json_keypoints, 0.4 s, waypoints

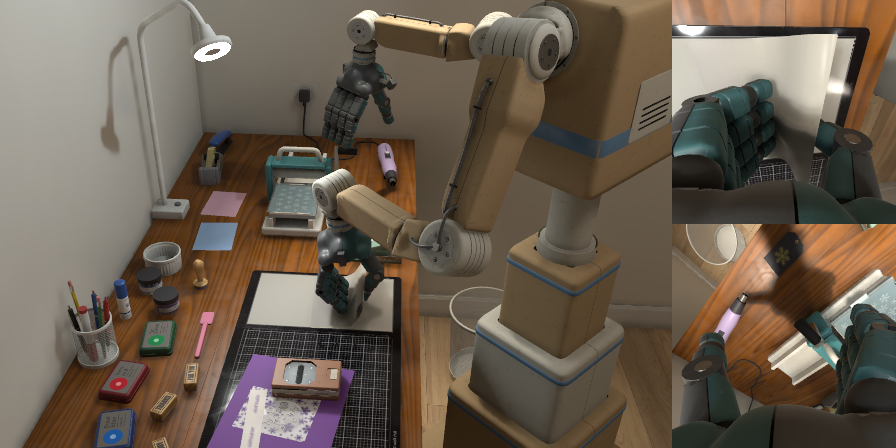R 643 32 232, 0 0 -100, 0 100 0, 156, tips 0 -96 181, 43 93 184, 14 93 184, -14 93 184, -43 93 184. L 295 371 37, -10 -11 -99, -69 -71 15, 22, tips 0 24 178, 43 -24 183, 14 -24 183, -14 -24 183, -43 -24 183. Camera -663 1232 1017, 65 -55 -53, -65 -76 0
{"right": {"points": [643.2, 32.6, 351.6, 642.7, -55.9, 231.8, 643.0, 120.5, 231.3], "thumb": [0.0, -95.8, 180.6], "index": [42.7, 92.8, 183.7], "middle": [14.2, 92.8, 183.7], "ring": [-14.2, 92.8, 183.7], "little": [-42.7, 92.8, 183.7]}, "left": {"points": [307.5, 385.0, 155.5, 280.7, 356.6, 40.1, 309.9, 386.4, 33.7], "thumb": [0.0, 23.9, 178.5], "index": [42.7, -24.1, 182.8], "middle": [14.2, -24.1, 182.8], "ring": [-14.2, -24.1, 182.8], "little": [-42.7, -24.1, 182.8]}}

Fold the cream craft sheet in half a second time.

{"right": {"points": [643.7, 33.0, 351.4, 643.2, -55.6, 231.7, 643.5, 120.8, 231.1]}, "left": {"points": [319.9, 396.9, 150.2, 283.8, 356.4, 40.8, 313.6, 388.7, 28.5], "thumb": [0.0, 27.2, 180.1], "index": [42.7, -24.3, 183.1], "middle": [14.2, -24.3, 183.1], "ring": [-14.2, -24.3, 183.1], "little": [-42.7, -24.3, 183.1]}}
